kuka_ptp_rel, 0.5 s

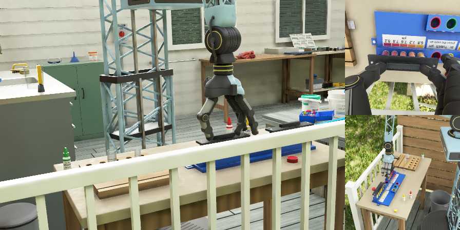R joints 24 68 3 106 -26 7 -68, 588 -213 113, -1 -1 -100, 32 95 -1, 76, tips 0 -49 175, 30 95 176, 0 50 176, -30 94 176. Torso joints 879. Camera 1372 -1140 432, -72 66 -21, 68 73 -5

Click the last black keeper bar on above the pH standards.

PTP_REL {A1 -0.05, A2 -3.82, A3 0.03, A4 2.82, A5 3.32, A6 0.82, A7 -3.09}
GRIP(77.8)
SET_thumb({thumb_x 0.0, thumb_y -6.0, thumb_z 0.0})
SET_middle({middle_x 0.0, middle_y 8.9, middle_z -0.8})
SET_torso({t1 1.5})
